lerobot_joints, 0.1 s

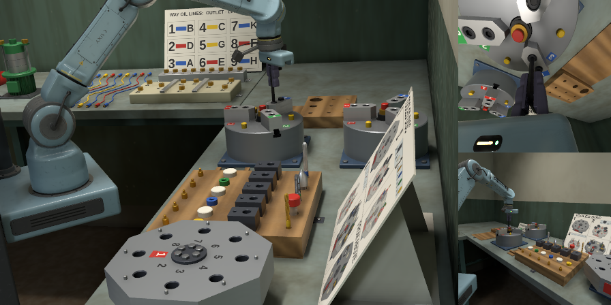R joints 0 38 -22 76 -8 80 -51, 635 -130 184, 1 0 -100, -10 100 0, 7. Torso joints 458. Base. Camera -163 -1643 622, 37 86 -35, 90 -42 -9
{"j1.pos": 0.3, "j2.pos": 38.2, "j3.pos": -21.5, "j4.pos": 76.3, "j5.pos": -8.1, "j6.pos": 79.6, "j7.pos": -51.3, "grip.pos": 10, "t1.pos": 458.1, "forward.pos": 0.0, "left.pos": 0.0, "turn_left.pos": 0.0}

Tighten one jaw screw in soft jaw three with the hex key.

{"j1.pos": -4.1, "j2.pos": 39.9, "j3.pos": -30.1, "j4.pos": 75.8, "j5.pos": -3.2, "j6.pos": 81.3, "j7.pos": -28.6, "grip.pos": 0, "t1.pos": 458.2, "forward.pos": -0.1, "left.pos": -0.1, "turn_left.pos": 0.0}
